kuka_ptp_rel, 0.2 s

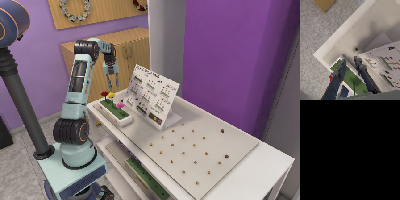R joints -39 42 6 70 -3 63 -14, 487 427 151, 4 7 -100, 85 -53 0, 32. Torso joints 373. Base. Camera -136 -698 819, 55 65 -53, 75 -66 -4

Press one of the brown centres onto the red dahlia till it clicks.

PTP_REL {A1 1.46, A2 3.33, A3 1.73, A4 -3.23, A5 -1.37, A6 1.33, A7 -8.25}
